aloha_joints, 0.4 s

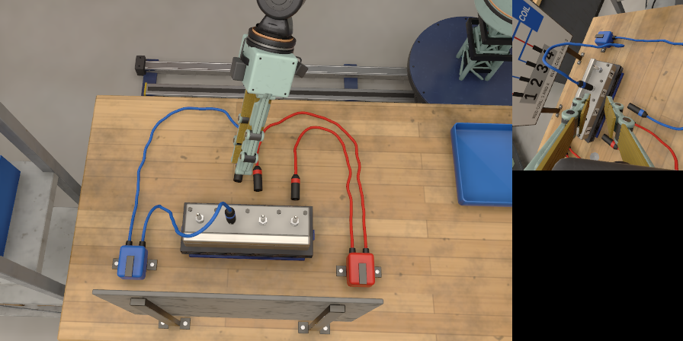R joints 58 49 79 59 31 -25, 732 -851 175, 64 -21 -74, -77 -25 -59, 34. Torso joints 146. Camera 1145 -806 1184, -36 -2 -93, -3 100 -1
[1.015, 0.864, 1.376, 1.024, 0.533, -0.438, 0.19, 0.146]

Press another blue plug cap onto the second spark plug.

[1.066, 0.862, 1.398, 1.026, 0.610, 0.140, 0.19, 0.146]
